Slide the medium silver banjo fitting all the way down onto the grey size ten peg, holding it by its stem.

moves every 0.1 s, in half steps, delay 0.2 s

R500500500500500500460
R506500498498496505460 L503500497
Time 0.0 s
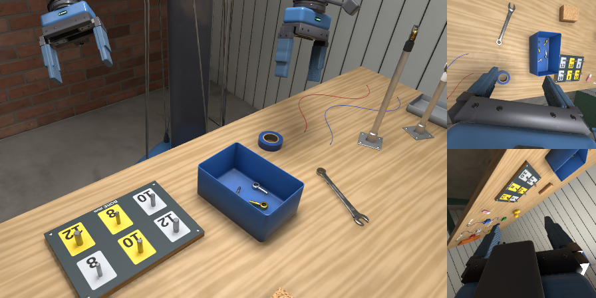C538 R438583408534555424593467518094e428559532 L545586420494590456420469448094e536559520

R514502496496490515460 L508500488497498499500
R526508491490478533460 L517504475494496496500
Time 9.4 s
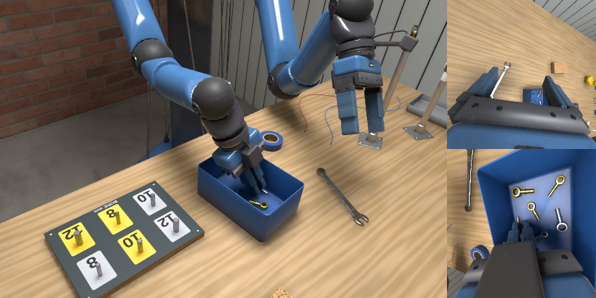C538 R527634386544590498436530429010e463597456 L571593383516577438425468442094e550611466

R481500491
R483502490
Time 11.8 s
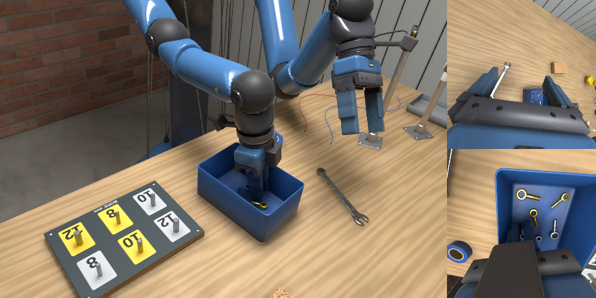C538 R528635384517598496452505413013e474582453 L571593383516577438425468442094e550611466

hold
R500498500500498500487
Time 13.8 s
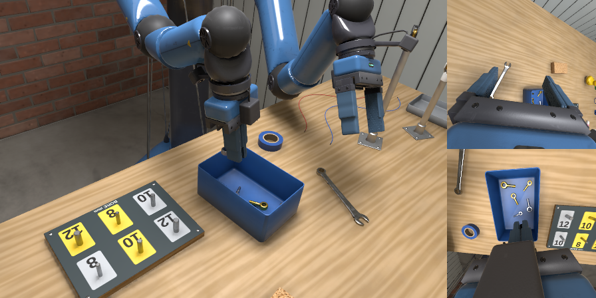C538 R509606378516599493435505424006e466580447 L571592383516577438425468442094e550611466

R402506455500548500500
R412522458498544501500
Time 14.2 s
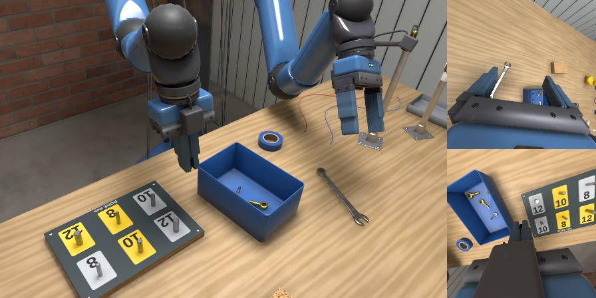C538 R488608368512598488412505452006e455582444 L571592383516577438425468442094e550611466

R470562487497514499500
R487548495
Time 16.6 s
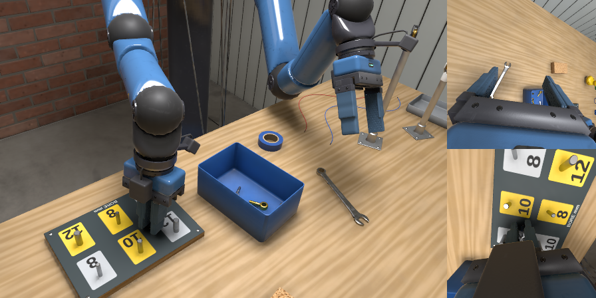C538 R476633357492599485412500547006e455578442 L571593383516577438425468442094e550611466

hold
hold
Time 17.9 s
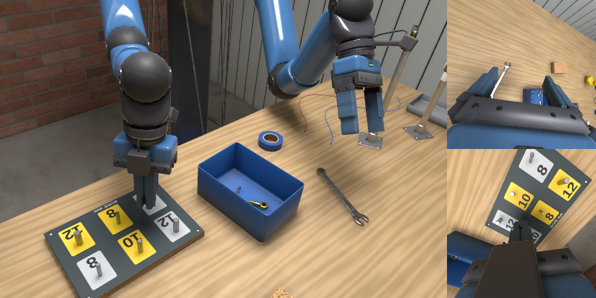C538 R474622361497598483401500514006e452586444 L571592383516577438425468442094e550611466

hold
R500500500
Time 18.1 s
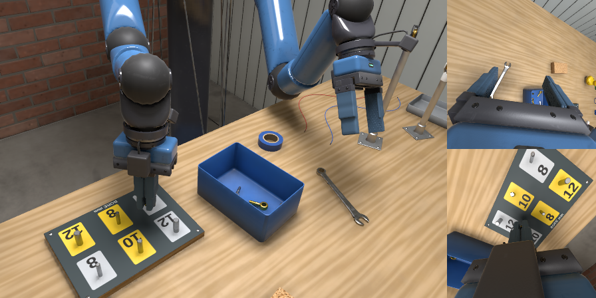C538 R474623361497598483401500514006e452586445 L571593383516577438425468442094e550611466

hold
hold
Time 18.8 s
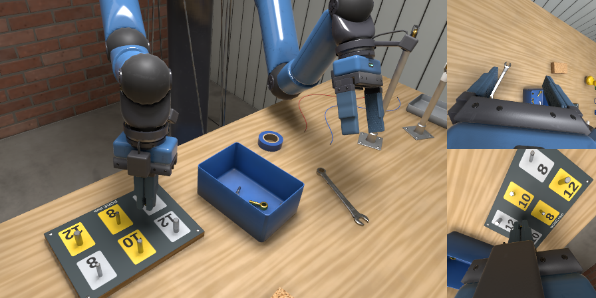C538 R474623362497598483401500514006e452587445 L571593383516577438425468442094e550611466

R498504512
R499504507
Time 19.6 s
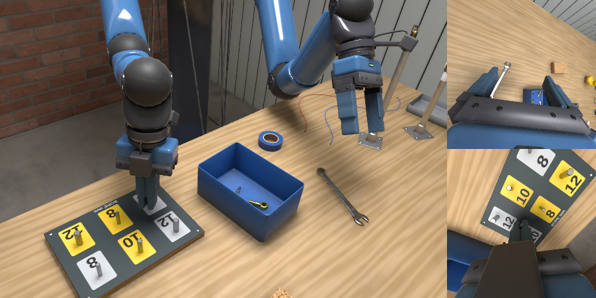C538 R474626364497598483401500514006e452591447 L571592383516577438425468442094e550611466

R500508500
R500508500
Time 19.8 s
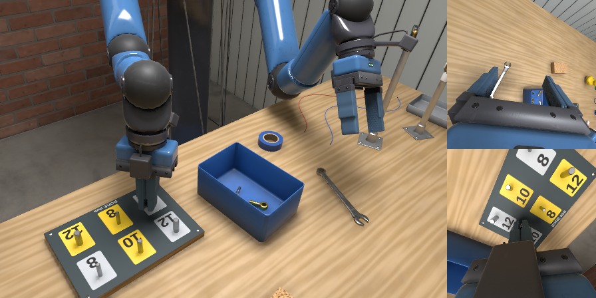C538 R473627364497598483401500514006e451591447 L571593383516577438425468442094e550611466

R500510500
R500510500
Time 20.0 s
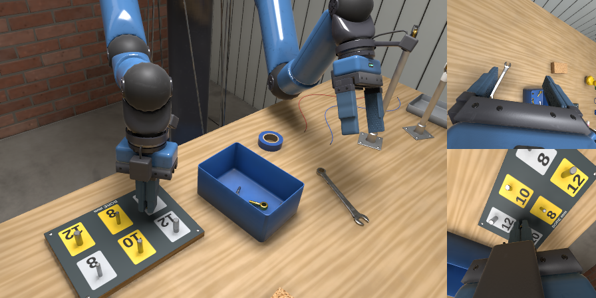C538 R473628364497598483401500514006e451592447 L571593383516577438425468442094e550611466

R500508500
R501508502
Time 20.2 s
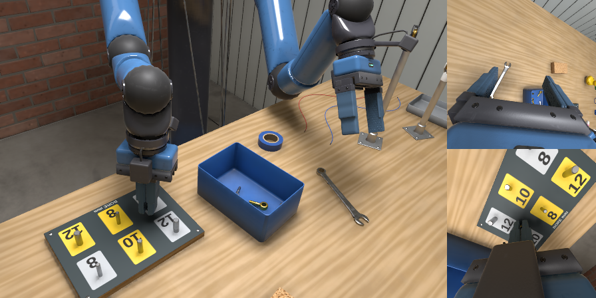C538 R473630364497598483401500514006e451592448 L571592383516577438425468442094e550611466

R501508502
R500510500
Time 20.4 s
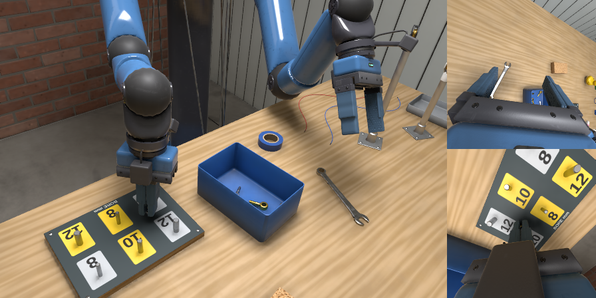C538 R474631364497598483401500515006e451592448 L571592383516577438425468442094e550611466

R500510500
R500510500
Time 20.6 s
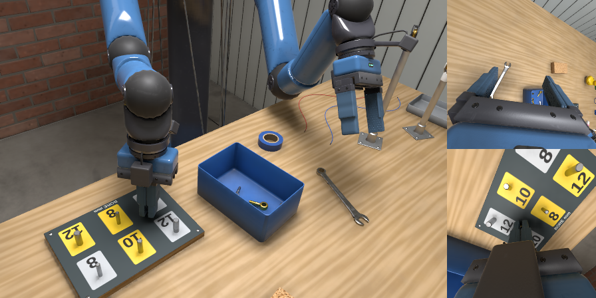C538 R474632364497598483401500514006e451593448 L571592383516577438425468442094e550611466

R500508500
hold
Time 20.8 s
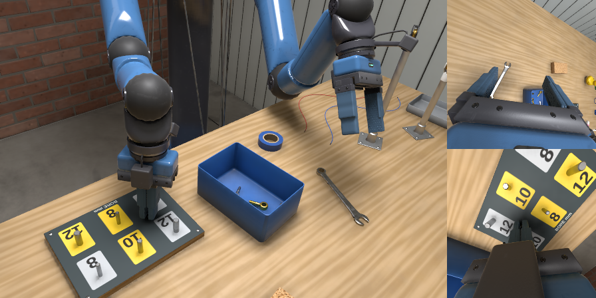C538 R474633364497598483401500514006e451593448 L571592383516577438425468442094e550611466

hold
R500502500500498500514
hold
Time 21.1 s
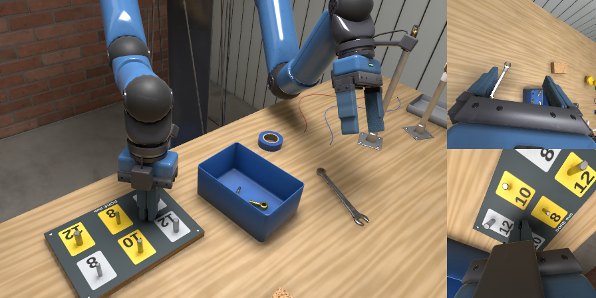C538 R474633364497598483401500514006e451593448 L571592384516577438425468442094e550611466

hold
hold
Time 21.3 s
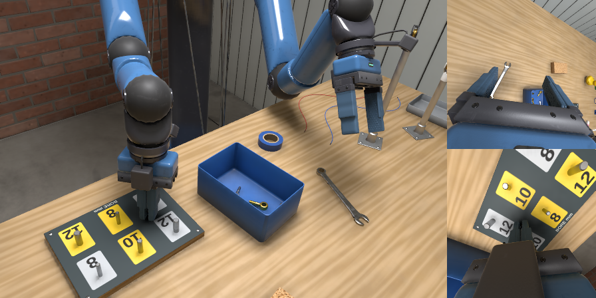C538 R474633364497598483401500514006e451593448 L571592384516577438425468442094e550611466

hold
R501494502
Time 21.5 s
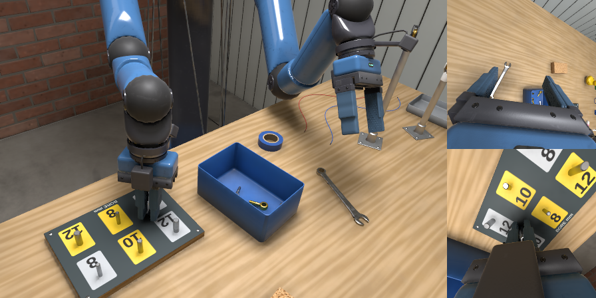C538 R474633364497598483401500514020e451593448 L571593383516577438425468442094e550611466

R499482503
R499460503
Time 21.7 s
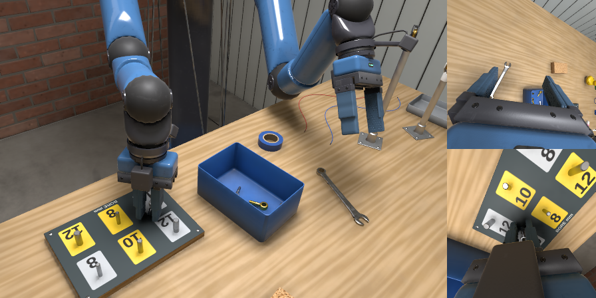C538 R474633364497598483401500514020e451593448 L571592383516577438425468442094e550611466

R500436504
R500418511497500497500
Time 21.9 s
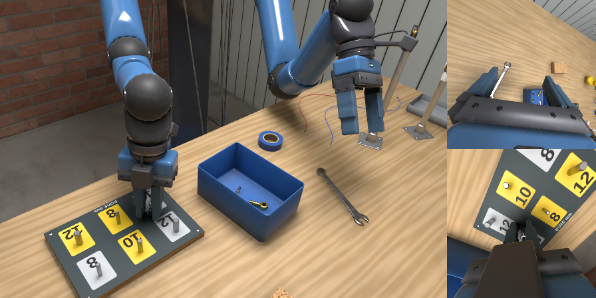C538 R474631364497598483401500514020e451592448 L571593383516577438425468442094e550611466

R499408518493500494500
R495418528486500493500
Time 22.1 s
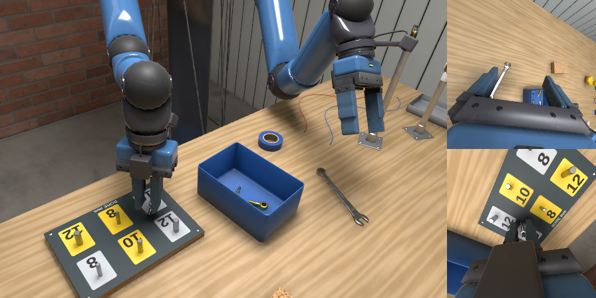C538 R474623365498598482401500514020e452591447 L571593383516577438425468442094e550611466

R491434539476500489500
R488456549469498485500
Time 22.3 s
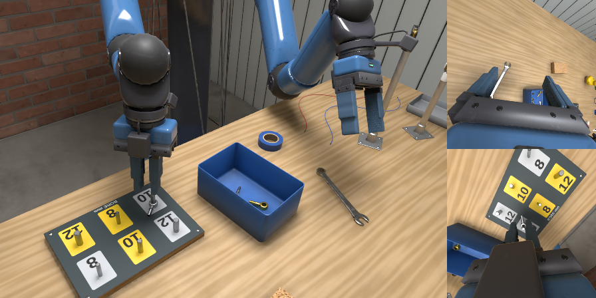C538 R473613367500598478401503514020e451593448 L571593383516577438425468442094e550611466

R487476551469498483500
R490490543472498486500
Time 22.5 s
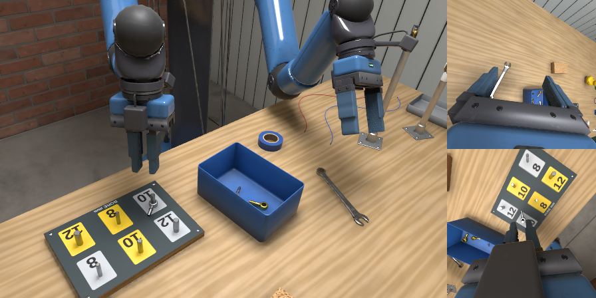C538 R472606372505595468401510513020e449601453 L571593383516577438425468442094e550611466

R493496529481498491500
R496500515491500493500
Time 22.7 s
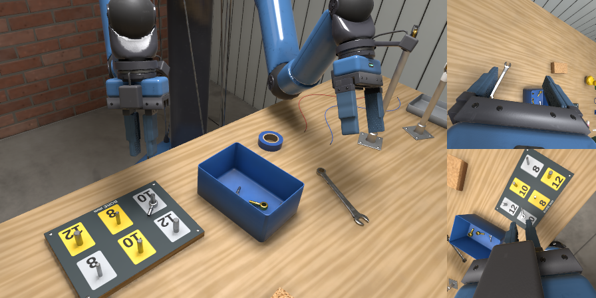C538 R471604377511590457402517510020e447608459 L571592383516577438425468442094e550611466

R501500506497500497500
hold
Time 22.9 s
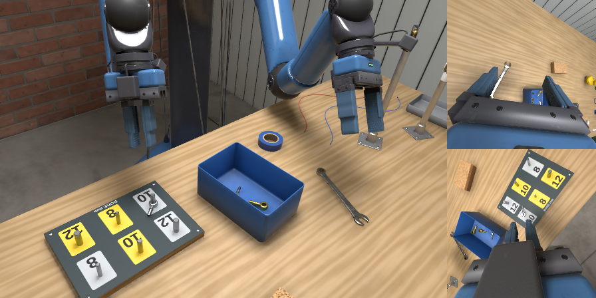C538 R470604380514586452403521508020e446611461 L571592384516577438425468442094e550611466

R500500500
hold
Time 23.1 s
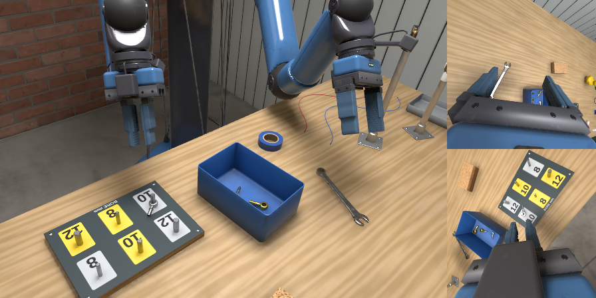C538 R470604380515586451403522508020e446612461 L571592383516577438425468442094e550611466

hold
hold
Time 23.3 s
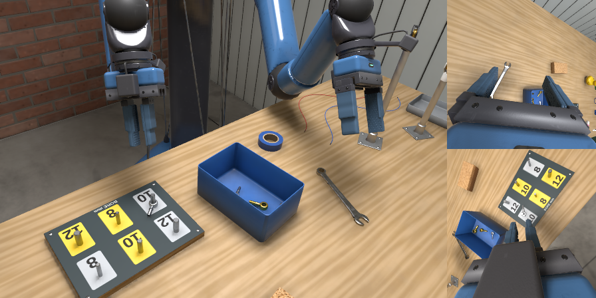C538 R470604380515586451403522508020e446612461 L571592383516577438425468442094e550611466

hold
hold
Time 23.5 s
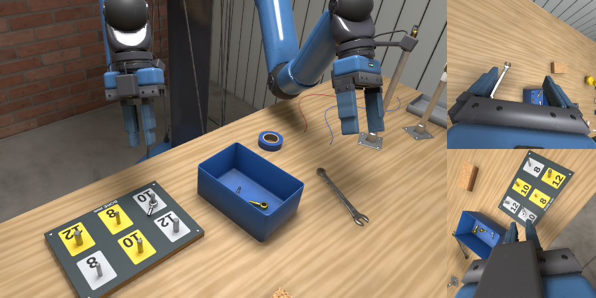C538 R470604380515586451403522508020e446612461 L571592383516577438425468442094e550611466

hold
hold
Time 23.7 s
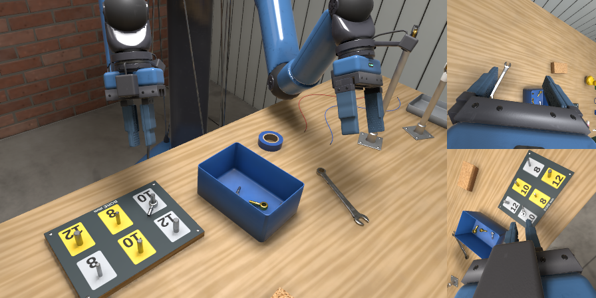C538 R470604380515586451403522508020e446612461 L571593383516577438425468442094e550611466

hold
hold
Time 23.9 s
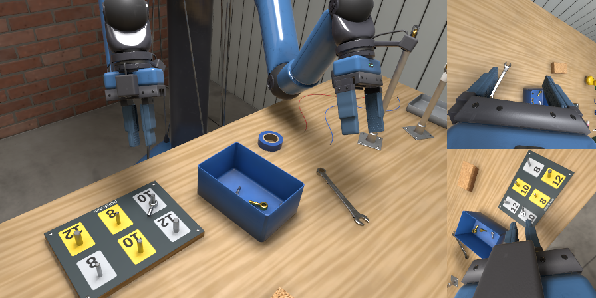C538 R470604380515586451403522508020e446612461 L571593383516577438425468442094e550611466

done
